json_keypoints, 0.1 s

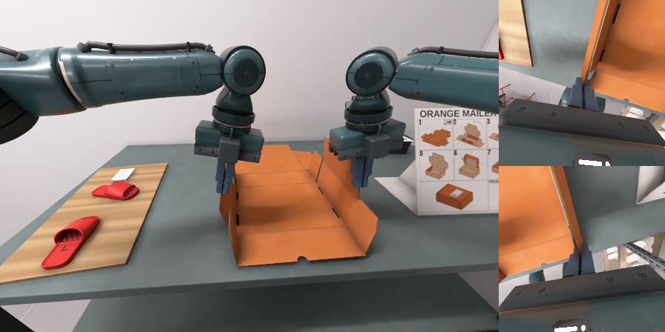R 443 -222 139, 0 -20 -98, 8 -98 20, 2. L 419 60 140, -2 19 -98, 8 -98 -19, 2. Base. Head 1 30. Camera 120 2 358, 87 2 -50, 2 -100 0
{"right": {"points": [442.7, -197.5, 256.5, 442.2, -210.8, 136.8, 444.0, -232.5, 141.2]}, "left": {"points": [421.6, 37.7, 257.8, 419.9, 49.5, 137.9, 418.0, 71.3, 142.1]}, "base": [0.0, 0.0, 0.000], "head": [0.020, 0.519]}

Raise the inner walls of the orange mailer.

{"right": {"points": [441.2, -182.4, 260.4, 440.8, -195.3, 140.7, 442.5, -214.8, 144.4]}, "left": {"points": [422.6, 21.6, 262.2, 421.6, 33.8, 142.4, 419.9, 53.4, 146.1]}}
